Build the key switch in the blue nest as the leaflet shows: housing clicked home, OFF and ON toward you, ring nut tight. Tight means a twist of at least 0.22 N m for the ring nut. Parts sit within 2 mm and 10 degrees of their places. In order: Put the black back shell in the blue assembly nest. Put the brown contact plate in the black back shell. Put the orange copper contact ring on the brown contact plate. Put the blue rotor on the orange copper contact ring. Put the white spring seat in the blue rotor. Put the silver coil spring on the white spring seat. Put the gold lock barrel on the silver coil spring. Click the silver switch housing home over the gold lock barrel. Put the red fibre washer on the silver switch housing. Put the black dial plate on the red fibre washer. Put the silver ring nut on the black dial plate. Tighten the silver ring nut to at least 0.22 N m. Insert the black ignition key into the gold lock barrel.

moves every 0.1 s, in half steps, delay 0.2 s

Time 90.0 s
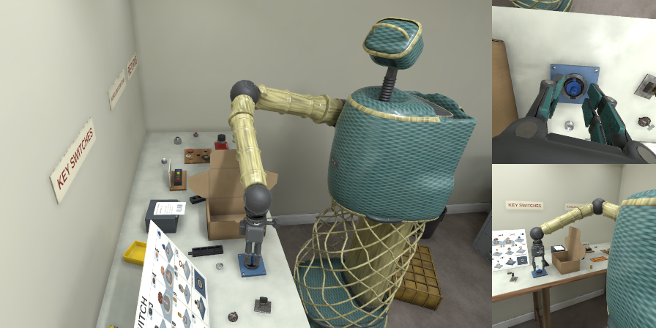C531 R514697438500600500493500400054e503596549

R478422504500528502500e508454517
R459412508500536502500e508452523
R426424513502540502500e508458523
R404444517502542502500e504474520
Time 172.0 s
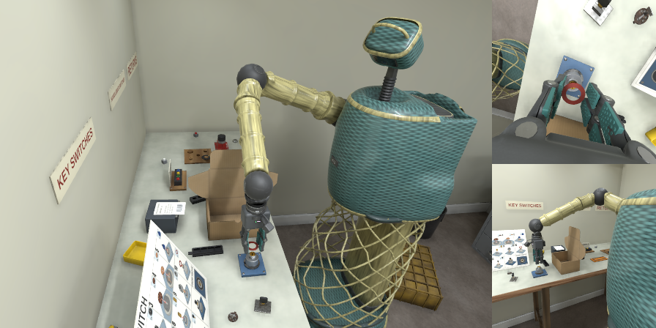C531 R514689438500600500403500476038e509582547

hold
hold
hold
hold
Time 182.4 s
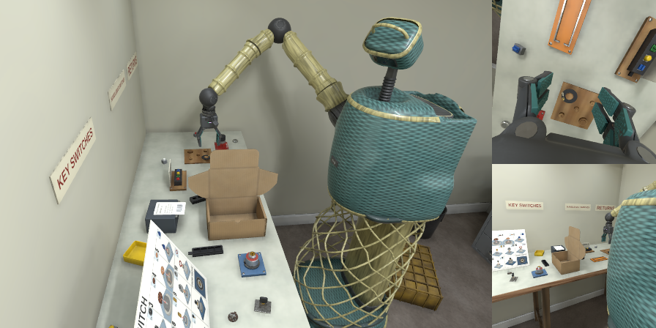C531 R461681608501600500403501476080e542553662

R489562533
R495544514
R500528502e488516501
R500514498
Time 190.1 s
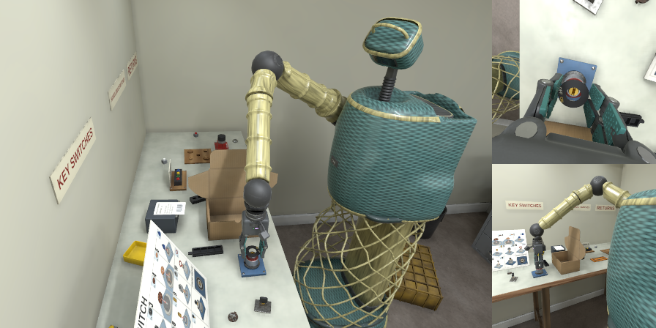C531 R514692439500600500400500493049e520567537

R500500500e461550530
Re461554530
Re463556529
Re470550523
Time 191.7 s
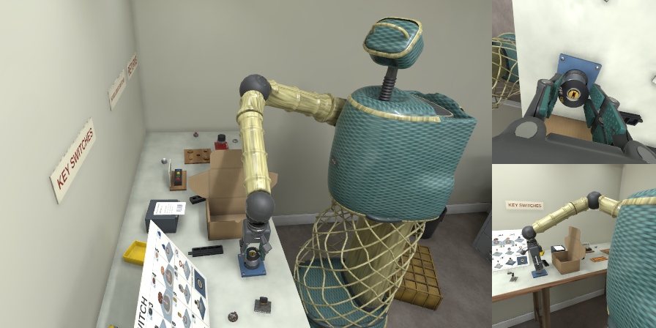C531 R515695438498598517401500489049e512586536

R500504502476500498500e475508550
R500506500478500498500
R500508500
R500508500
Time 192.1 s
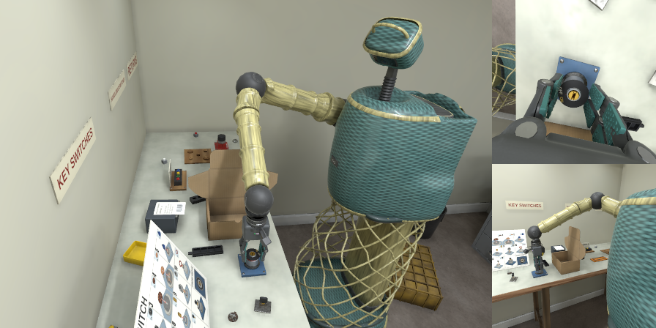C531 R514696438499600502401500489049e508587545

hold
R502502498
R500502500
R500502500500500500510
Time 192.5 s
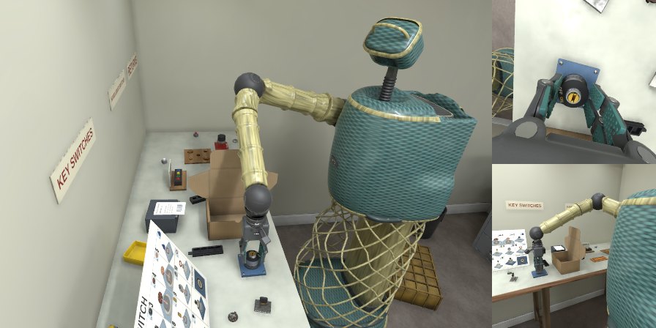C531 R514697438500600500401500489049e507588546

R500500500500500500509
hold
hold
hold
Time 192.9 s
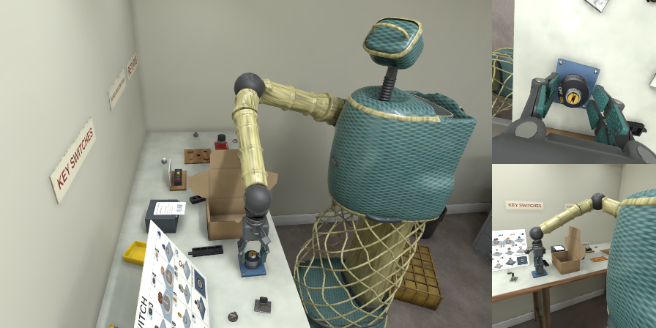C531 R514698438500600500401500489058e507588545

hold
R500486500
R500468500500500500504
R502442500
R502418500e508460521
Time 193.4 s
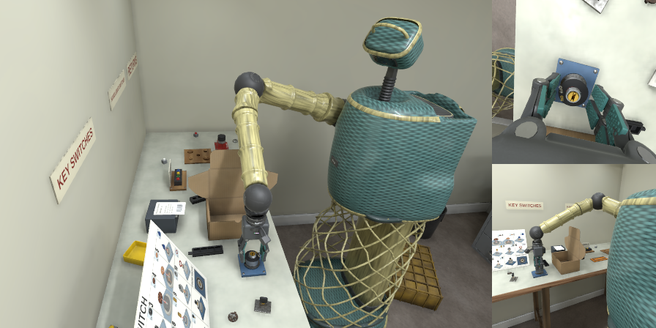C531 R514694438500600500401500489059e508586546

R500392500500502500500e509452527
R498374500500504498500e515442528
R500366500500504498500e522438524
R502366500500504500500e524440522
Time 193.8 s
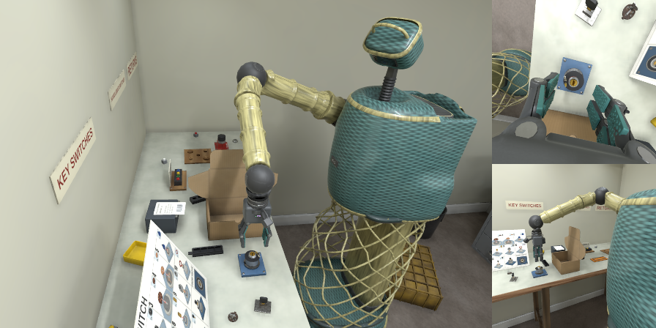C531 R514672438500600500400500490062e510575551

R500366502500504500500e524442522
R497366506502506500500e524444522
R494370520502506500500e523446530
R490376537500504500500e520448548
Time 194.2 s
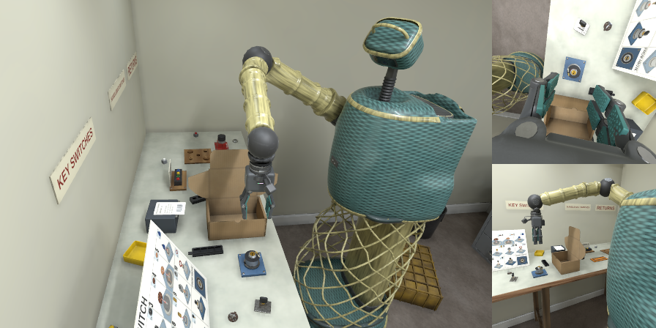C531 R514643439500600500400500493062e515562556

R482400565500504500500e511456569
R476426588500504498500e504466587
R469458610500504498500e496478606
R464482623502506500500e493490620
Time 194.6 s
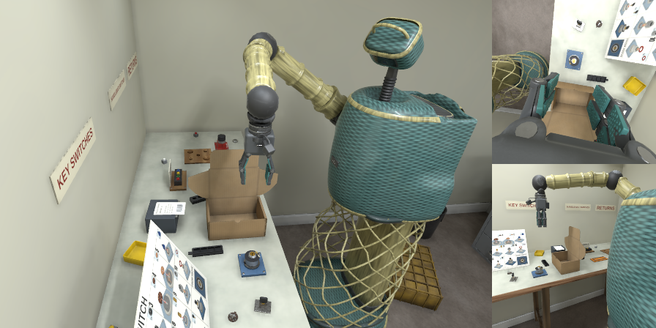C531 R512623449499600500400499496062e518554565

R463496631502506500500e494498624
R463500631502506498500e498502624
R463502631e502508625
R463502631502504500500e508512623
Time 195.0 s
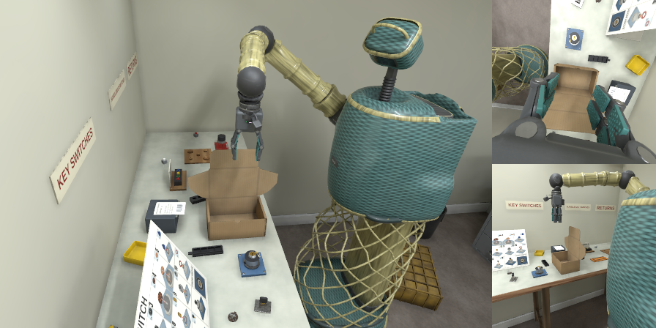C531 R504619475500600499400500500062e517551590

R463502631502506500500e513516622
R463502631502506500500e519518620
R463502631502504500500e523522619
R463502631502504498500e527526615
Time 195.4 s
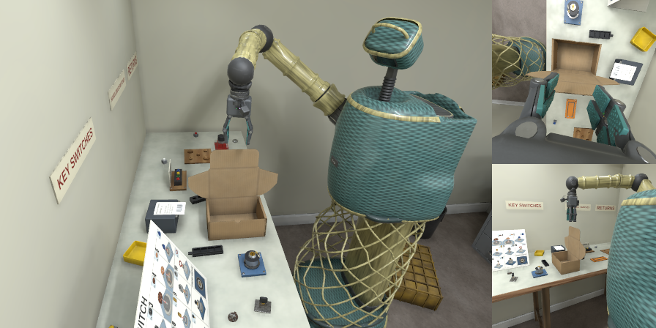C531 R496619507500600499400500504062e520554624

R463502633502506498500e532528611
R463502631e536532608
R466502627502504500500e537534600
R466502621502504500500e537534592
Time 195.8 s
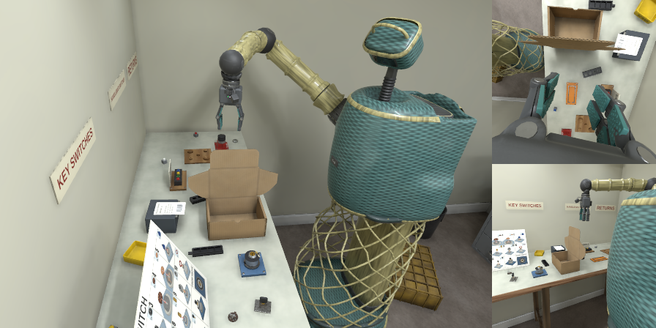C531 R488619535500600499400500507062e527560648

R470502604502504500500e533530575
R476502582e527526557
R485502555
R491502531
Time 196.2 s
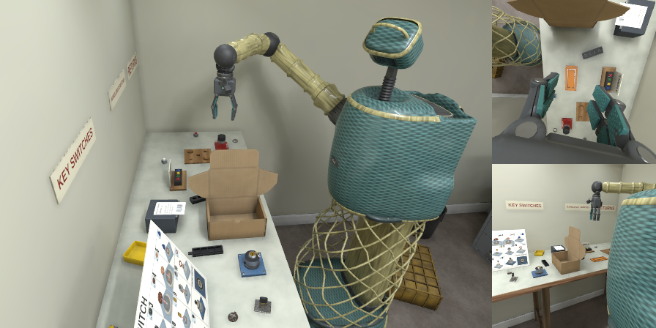C531 R482619557500600499401500510062e534567665

R497502512
R498500502
hold
hold
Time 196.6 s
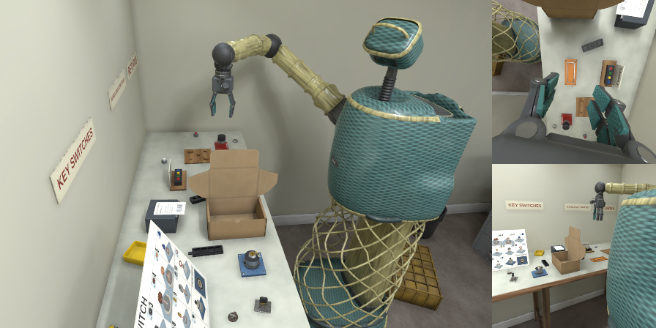C531 R481619562500600500401500510062e536568668

hold
Re513476495
Re525452490
R502498498e532442485
Re534440481
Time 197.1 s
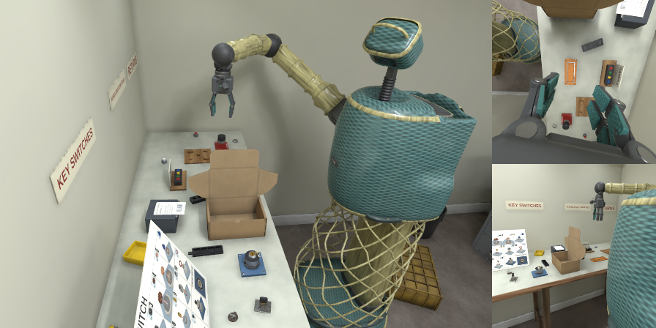C531 R481619562500600500400500510062e538564667

Re534438479
Re535438475
Re535440473
Re537440469
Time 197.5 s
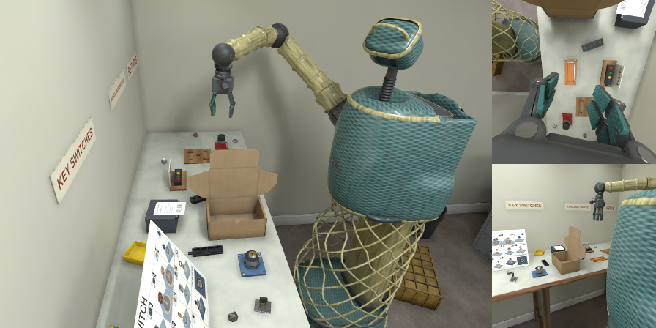C531 R481619562500600500400500510062e545551662

R500498500e537440465
Re538440461
Re536442457
Re536444455
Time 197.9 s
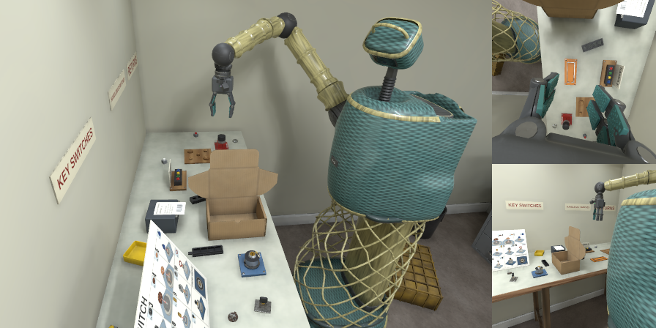C531 R481619562500600500400500510062e553538655

Re537444451
Re537446447
Re538450443
Re536452441
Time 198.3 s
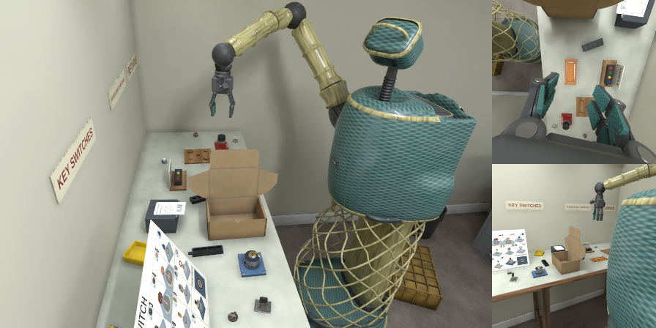C531 R481619562500600500400500510062e560526644

Re536454439
Re534456437
Re534460435
Re533464433
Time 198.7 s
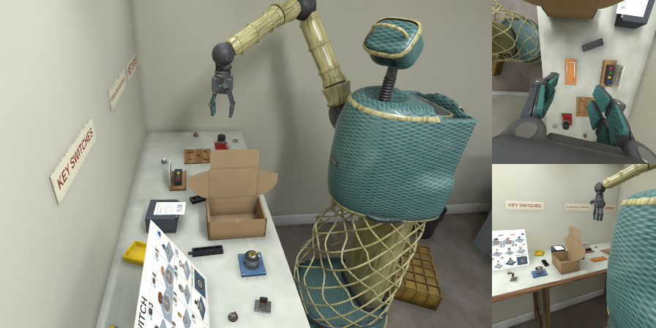C531 R481619562500600500400500510062e566519635

Re531466431
Re529470428
Re529474428
Re527478426
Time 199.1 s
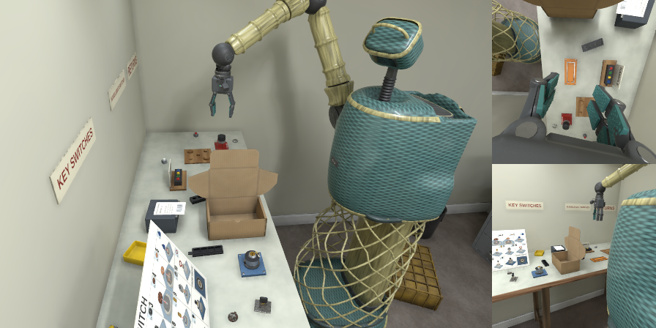C531 R481619562500600500400500510062e574509616

Re519484444
R500498500
hold
hold
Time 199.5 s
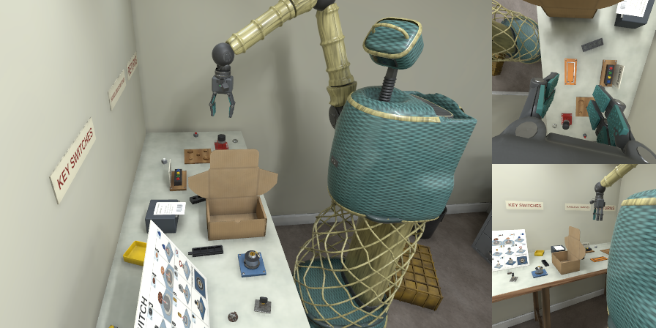C531 R481619561500600500400500510062e578506606

hold
hold
R503506510500502500500
R504514526
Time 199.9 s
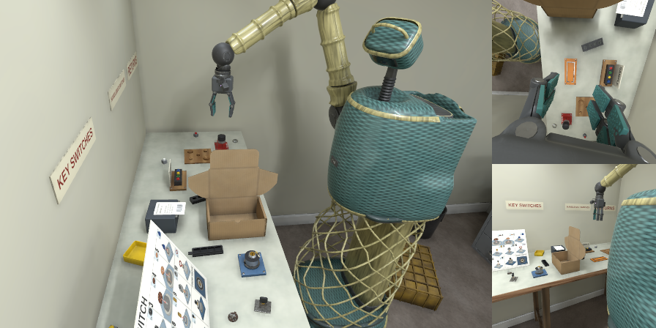C531 R481619562500600500400500510062e578506606

R505526551
R507536571500502500500
R509548593500504500500
R512556608
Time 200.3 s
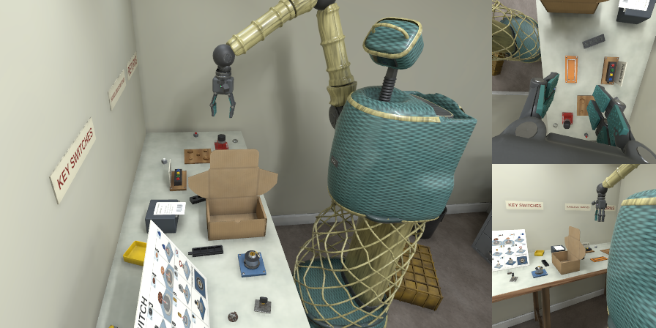C531 R482622567500600500401500511062e578506609

R513558614500504500500
R513558614502506500500
R513558614
R513558614502504500500
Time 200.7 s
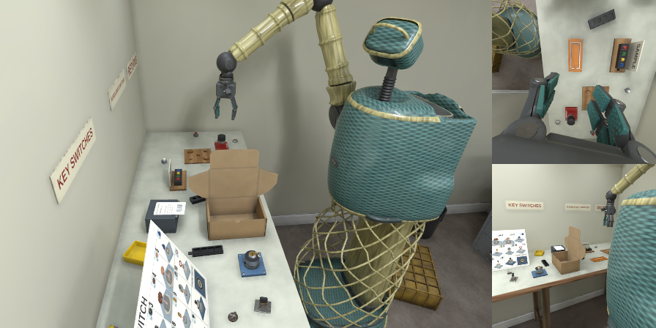C531 R484635593500600499401501514062e578510625

R513558614502504500500
R511558616502506502500
R511558614
R513558614502504500500
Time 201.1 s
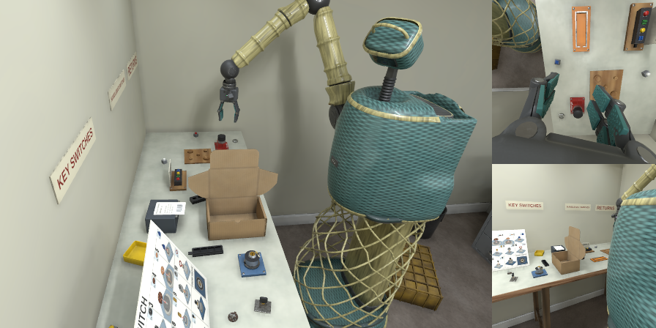C531 R487648617500600500401501517062e578514638

R513558614502504500500
R511558616502504500500
R511556616502504500500
R511558614502504500500
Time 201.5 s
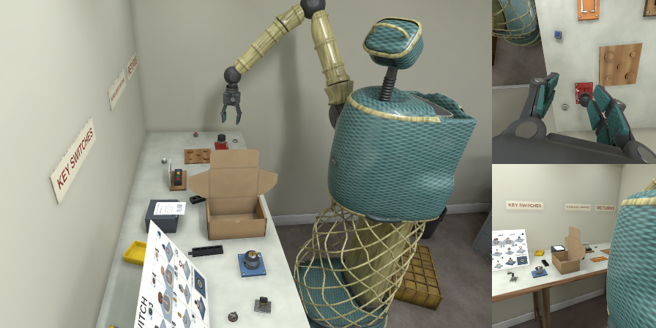C531 R490661641500600499402500520062e577521651

R512566610502504500500
R510572603
R510584587
R505592569
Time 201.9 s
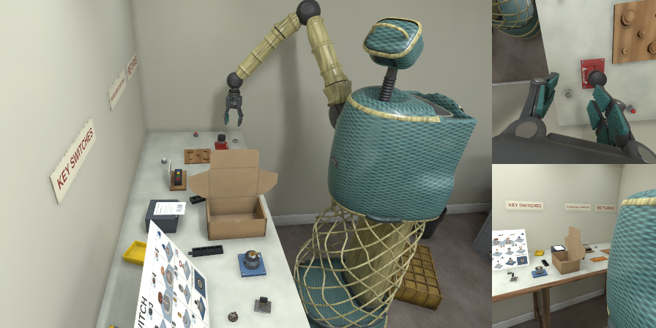C531 R493675665500600499403501523062e574531664

R502586540
R500572518
R500548504
R500528500
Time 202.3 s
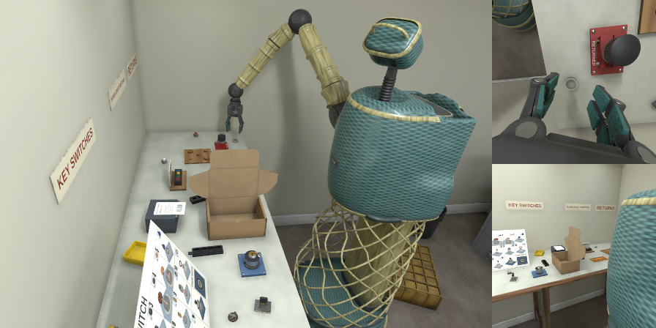C531 R494694678501600499403501523062e566542671

R500510498
hold
hold
hold
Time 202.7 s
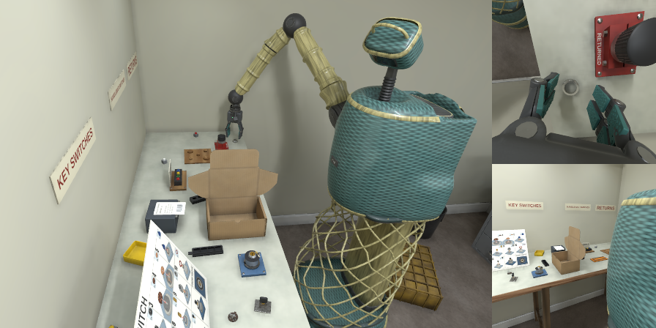C531 R494700678500600500403500523062e563544671

hold
R500500500
R500500500500500500484
R504506500
R508512503
R510520505
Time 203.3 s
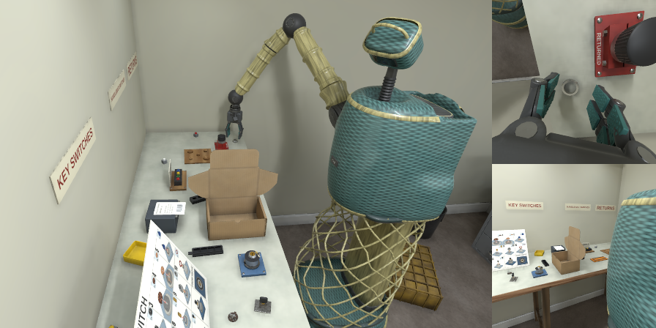C531 R494700678500600500403500523047e563544671

R510526505
R506524501
R502516498
R500506498
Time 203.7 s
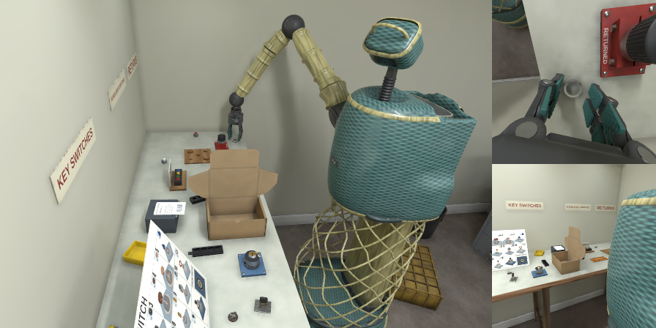C531 R496705680500600500403500523046e561546672

hold
hold
R502500498500500500477
hold
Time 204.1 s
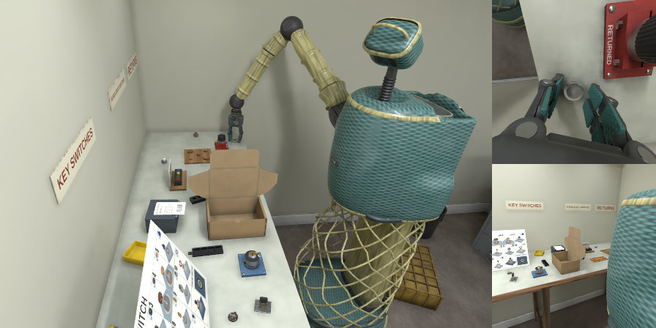C531 R496706679500600500403500523046e560547672

R500498500
hold
hold
hold
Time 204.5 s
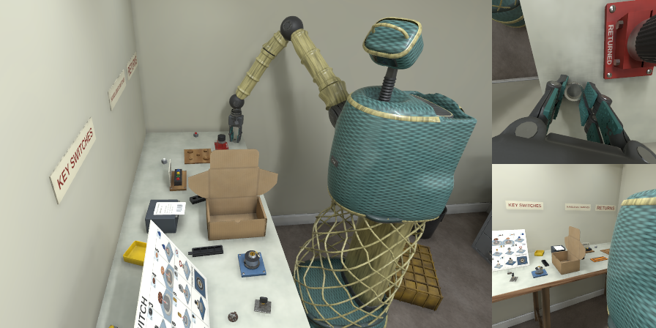C531 R496706680500600500403500523032e560547673

R500486498
R502470498
R502442498
R500418498
R500394496
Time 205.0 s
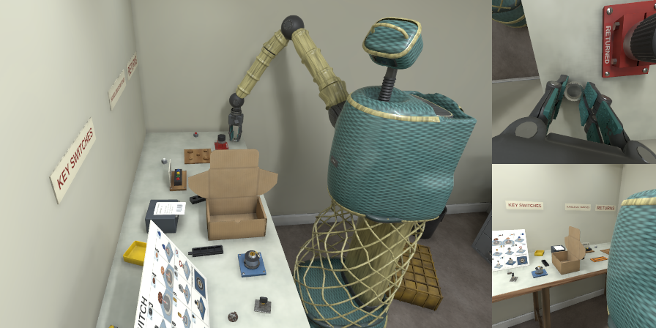C531 R496702680500600500403500523032e564543672

R501378492e546424442
R498372478e529414408
R492378459e523420402
R490400441e522442420
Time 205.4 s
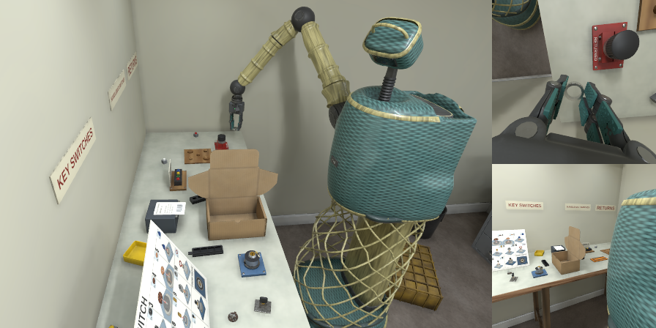C531 R495679679500600500403500523032e575528660

R488424433
R488454435498498500500
R486476436498494500500
R485486424500488500500
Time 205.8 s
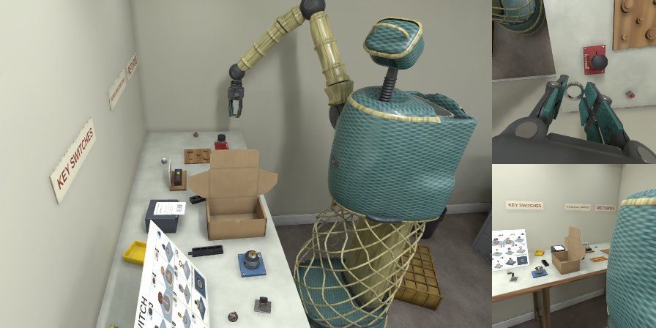C531 R494661668500600501403500523032e578519648

R483488406500482500500
R479490387500474500500
R478492377498470500500
R476492373498468500500
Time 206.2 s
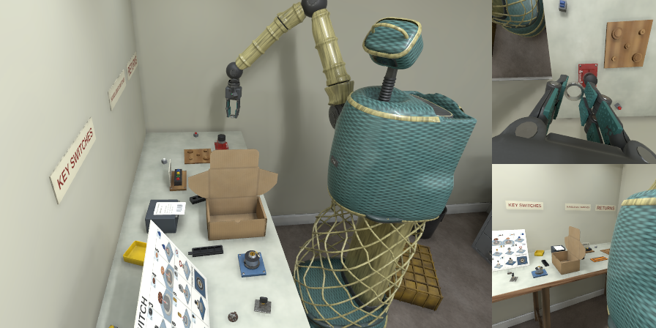C531 R490657652500600501401500515032e577516640

R476492371498466500500
R476490371498464500500
R476490371498462500500
R476490371498462500500e470500459
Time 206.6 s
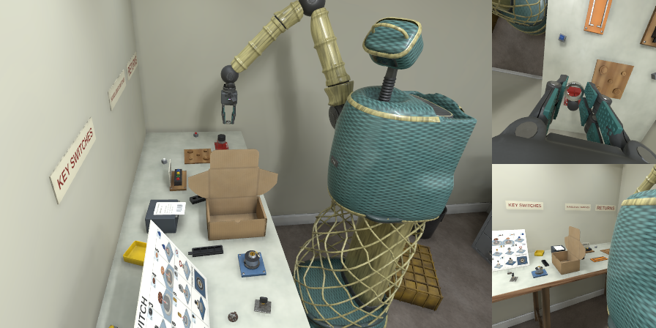C531 R485655622500600501401500488032e571514629

R476492371498462500500
R476490371498462500500e464512476
R476490371498460502500e462516480
R474490373498460502500
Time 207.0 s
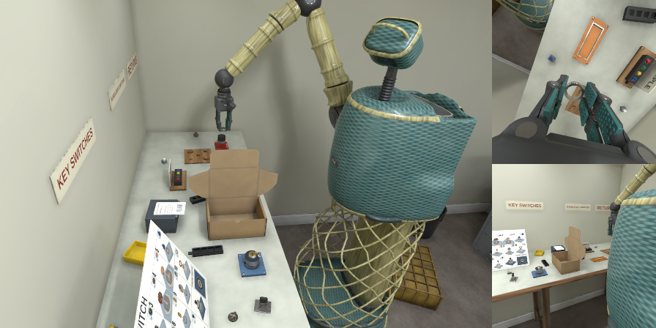C531 R480652594501600501408501461032e564515621

R476492371498460500500
R474490369498460500500
R474490371498460500500
R476492373498460500500
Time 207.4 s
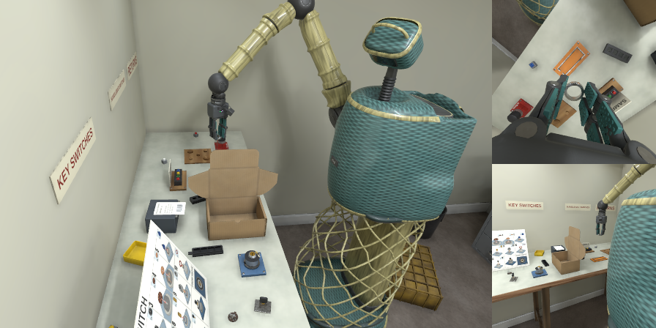C531 R475650567500600501424501435032e555518612

R476492373498460500500
R474490371498462502500
R474490371498462502500
R474490371498462500500
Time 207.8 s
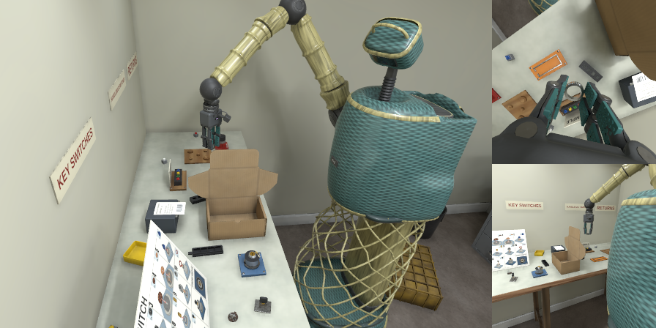C531 R469648540501600501446501416032e545523600

R476492373498464500500e466528418
R476492371498466500500e470528411
R476490371498466502500
R478490377500468502500
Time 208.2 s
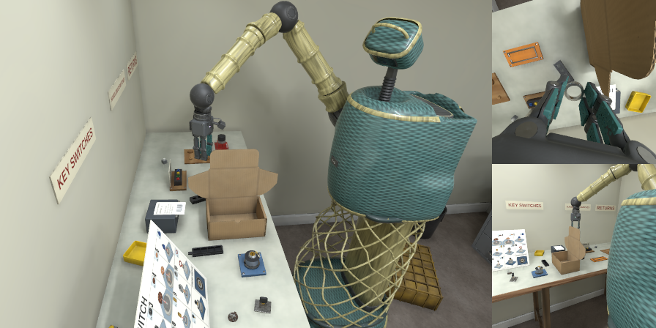C531 R464647516501600501467501405032e538528588

R476492389498472502500
R481494406498478500500
R485494424498484500500
R491496451500490502500
